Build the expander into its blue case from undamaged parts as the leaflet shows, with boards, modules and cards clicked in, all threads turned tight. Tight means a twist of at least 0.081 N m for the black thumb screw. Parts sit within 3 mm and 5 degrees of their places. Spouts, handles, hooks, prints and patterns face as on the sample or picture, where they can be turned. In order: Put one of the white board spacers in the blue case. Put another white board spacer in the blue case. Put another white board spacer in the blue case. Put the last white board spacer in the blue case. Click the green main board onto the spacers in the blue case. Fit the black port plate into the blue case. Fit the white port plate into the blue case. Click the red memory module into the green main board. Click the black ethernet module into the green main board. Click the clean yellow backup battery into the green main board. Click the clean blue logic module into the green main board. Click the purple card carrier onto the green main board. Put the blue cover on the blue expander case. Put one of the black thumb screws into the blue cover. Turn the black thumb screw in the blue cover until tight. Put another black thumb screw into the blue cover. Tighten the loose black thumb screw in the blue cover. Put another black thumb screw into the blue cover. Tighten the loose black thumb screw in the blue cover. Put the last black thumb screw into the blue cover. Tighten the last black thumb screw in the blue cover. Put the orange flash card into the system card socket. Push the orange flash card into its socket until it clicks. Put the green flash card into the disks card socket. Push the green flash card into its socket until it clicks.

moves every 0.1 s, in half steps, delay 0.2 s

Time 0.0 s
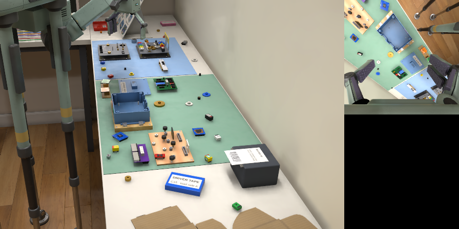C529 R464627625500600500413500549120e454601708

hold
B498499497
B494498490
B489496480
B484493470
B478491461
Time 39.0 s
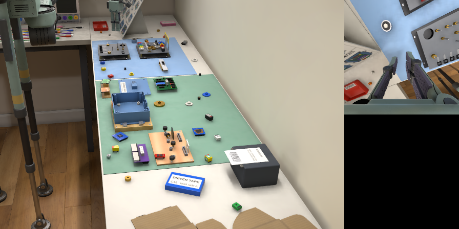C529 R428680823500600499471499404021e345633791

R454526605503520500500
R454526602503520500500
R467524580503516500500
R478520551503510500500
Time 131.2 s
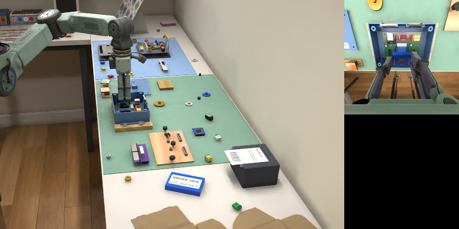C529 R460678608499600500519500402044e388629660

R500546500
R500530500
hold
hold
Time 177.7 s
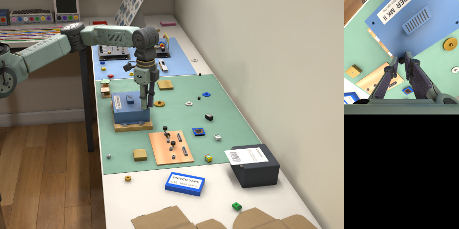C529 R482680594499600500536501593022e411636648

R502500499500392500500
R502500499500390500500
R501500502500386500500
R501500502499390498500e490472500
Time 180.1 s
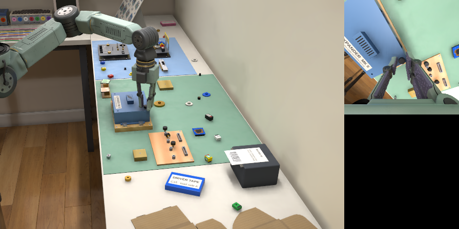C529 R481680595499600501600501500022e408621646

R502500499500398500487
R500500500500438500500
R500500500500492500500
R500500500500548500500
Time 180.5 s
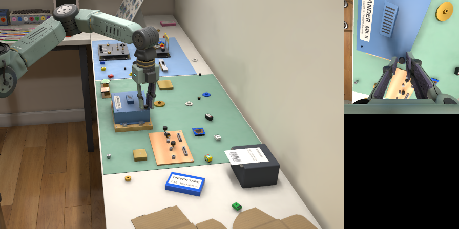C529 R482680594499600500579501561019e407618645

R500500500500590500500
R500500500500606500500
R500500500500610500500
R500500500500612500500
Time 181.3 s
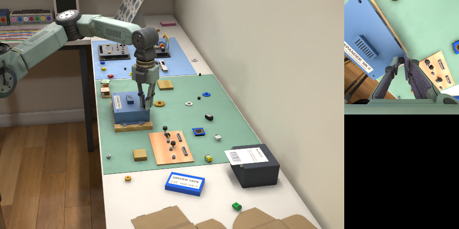C529 R482680595500600501582501443014e409628647

R501500502500610500500
R501500502500612500500
R501500502500612500500
R501500502500610500500
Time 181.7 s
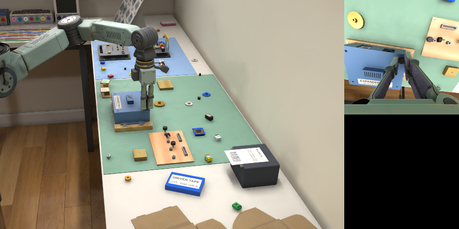C529 R482680595501600501512500401014e410632648

R501500502501610502500
R501500502501610502500e499492498
R501500502500608500500
R501500502500610500500
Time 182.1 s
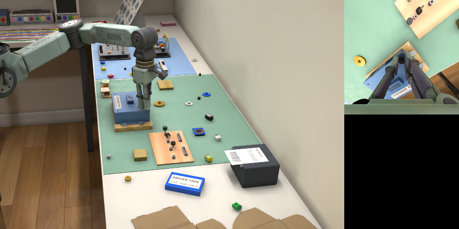C529 R482680594501600500434500425014e410634648

R501500502500610500500
R501500502500612500500e502498499
R501500502500612500500e499488498
R501500502500610500500
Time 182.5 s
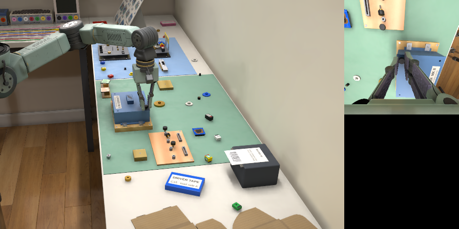C529 R482680594500600499400500498014e410635648

R501500502500610500500
R501500502500612500500e499492498
R500500500500610500500e498480497
R500500500500608500500
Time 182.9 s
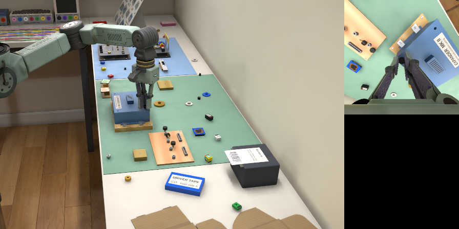C529 R482680594500600499432501573014e411635648

R500500500500610500500
R500500500500612500500
R500500500500602500500
R500500500500566500500
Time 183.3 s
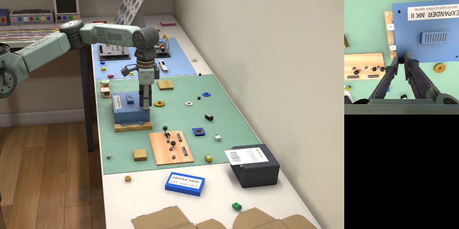C529 R482680594499600500518501598014e411636648

hold
hold
hold
R500500500500496500510
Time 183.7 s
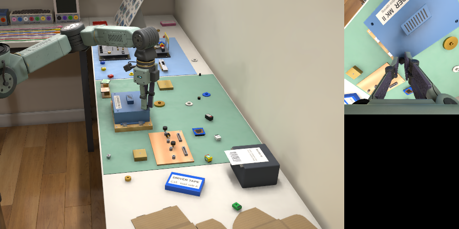C529 R481680594499600500545500589014e412637648

R500500500500486500508
R500500500500450500500
R503500500499414498500
R501500502499396498500
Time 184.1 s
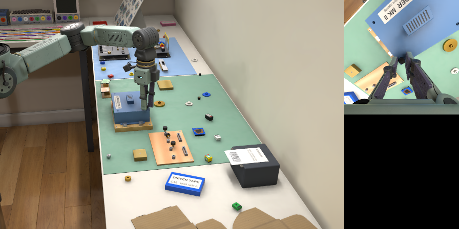C529 R482680594499600500520500598022e411636648

R500500500500396500500
R500500500500396500500
R500500500500392500500
R501500502500396500500
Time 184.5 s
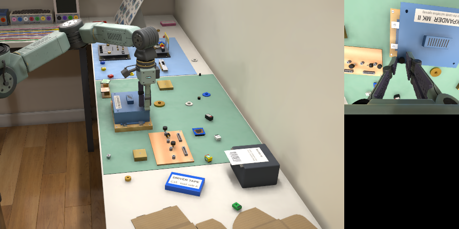C529 R482680594500600500453500588022e410633648

R501498502500394500500
R500500500500394500500
R500500500500394500500
R500500500499394498500
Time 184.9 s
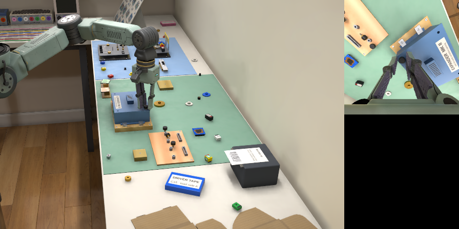C529 R482680595500600500404500528022e409628647

R500500500499394498500
R500500500500396500500
R498500501500402500487
R500498500500442500500
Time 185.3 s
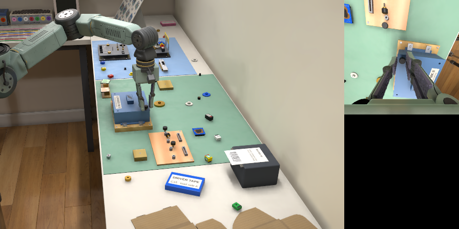C529 R482680595501600500413500451022e408623647

R498500501500492500500
R500500500500548500500
R501500502500590500500
R501500502500608500500
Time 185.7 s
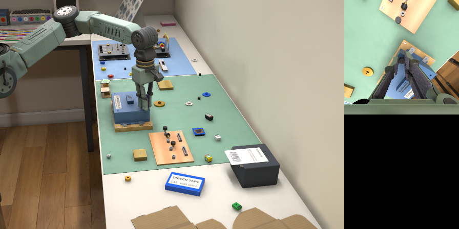C529 R482680594501600500418501443014e407622646

R501500502500612500500
R503500500500612500500
R503500500500612500500
R501500502500612500500
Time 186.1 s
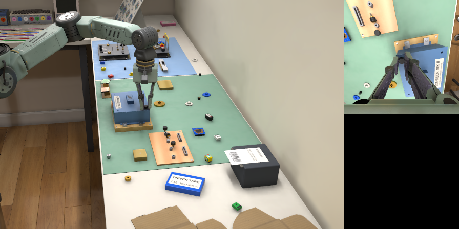C529 R482680594500600499402500521014e409628648

R501500502500614500500
R501500502500612500500
R502500499500612500500
R500500500500612500500
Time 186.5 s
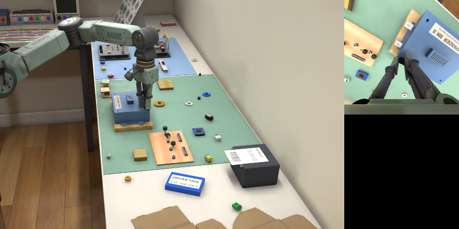C529 R482680594499600499459501591014e410633648

R500500500500606500500
R501500502500566500500
hold
hold
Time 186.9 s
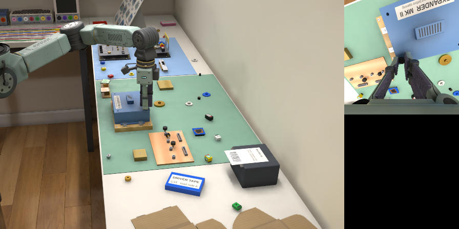C529 R481680594499600500518501598014e411636648

hold
R502500499500496500510
R502500499500486500508
R500500500499456498500
R500500500500426500500
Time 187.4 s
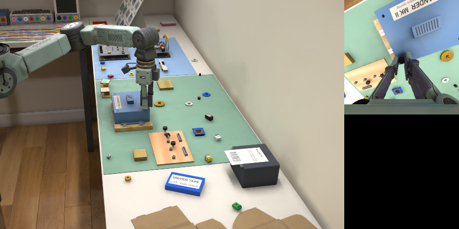C529 R482680594499600500517500599017e411636648

R501500502500412500500
R503500500500412500500
R500500500500412500500
R500500500500410500500
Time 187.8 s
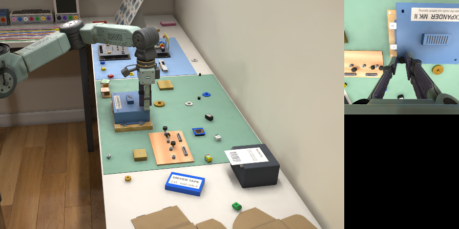C529 R482680594500600499464500593022e411633648

R500500500500412500500
R498500501500412500500
R500500500499412498500
R501500502499418498487
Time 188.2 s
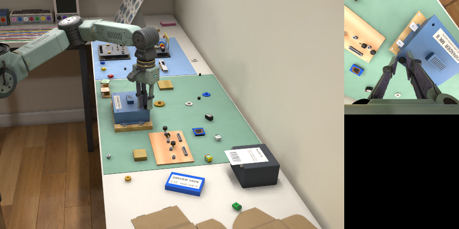C529 R482680594500600499414500551022e409629648

R500500500500452500500
R500500500500496500500
R500500500500548500500
R502500499500592500500
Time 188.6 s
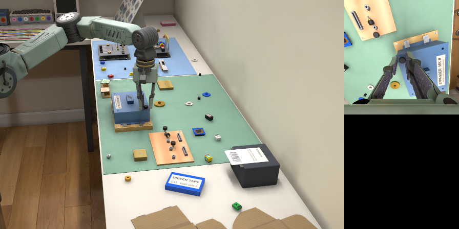C529 R482680594500600499400500507015e409627648

R502500499500610500500
R502500499500612500500
R500500500500612500500
R500500500500612500500
